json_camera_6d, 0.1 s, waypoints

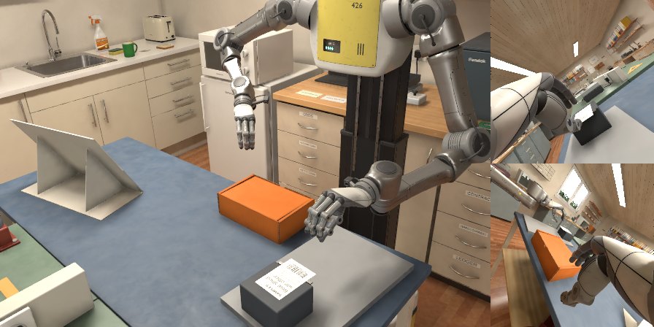R 15 -63 1485, 5 100 5, -2 5 -100, 66, tips 12 9 134, 25 92 135, 6 92 135, -12 93 131. L 168 160 1014, -52 85 -8, 60 43 67, 32, tips 15 -27 134, 24 -75 135, 7 -74 135, -11 -76 132. Base. Camera 1592, -6 -89 -45
{"right": {"position": [0.015, -0.063, 1.485], "rotation": [0.998, -0.052, -0.021, -0.019, 0.051, -0.999], "gripper": 0.066, "thumb": [0.012, 0.009, 0.134], "index": [0.025, 0.092, 0.135], "middle": [0.006, 0.092, 0.135], "ring": [-0.012, 0.093, 0.131]}, "left": {"position": [0.168, 0.160, 1.014], "rotation": [-0.602, -0.304, 0.738, 0.602, 0.435, 0.670], "gripper": 0.032, "thumb": [0.015, -0.027, 0.134], "index": [0.024, -0.075, 0.135], "middle": [0.007, -0.074, 0.135], "ring": [-0.011, -0.076, 0.132]}, "base": [0.000, 0.000, 0.000]}

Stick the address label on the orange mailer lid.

{"right": {"position": [0.015, -0.062, 1.485], "rotation": [0.998, -0.058, -0.023, -0.020, 0.042, -0.999], "gripper": 0.066, "thumb": [0.011, 0.009, 0.133], "index": [0.025, 0.092, 0.135], "middle": [0.006, 0.092, 0.135], "ring": [-0.012, 0.094, 0.131]}, "left": {"position": [0.167, 0.170, 1.004], "rotation": [-0.646, -0.307, 0.699, 0.544, 0.459, 0.703], "gripper": 0.032, "thumb": [0.014, -0.027, 0.134], "index": [0.024, -0.075, 0.135], "middle": [0.007, -0.074, 0.135], "ring": [-0.011, -0.076, 0.132]}, "base": [0.000, 0.000, 0.000]}
